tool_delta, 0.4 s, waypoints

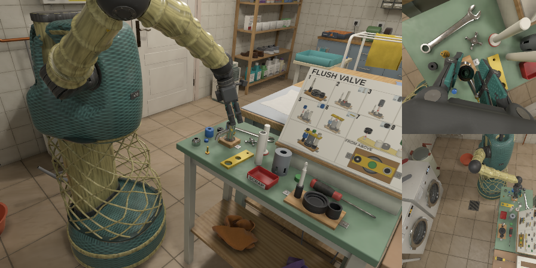R 154 465 989, 32 95 3, 8 0 -100, 36. Camera 587, 2 48 88, 100 -3 0

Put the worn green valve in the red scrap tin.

R501500500500500500466
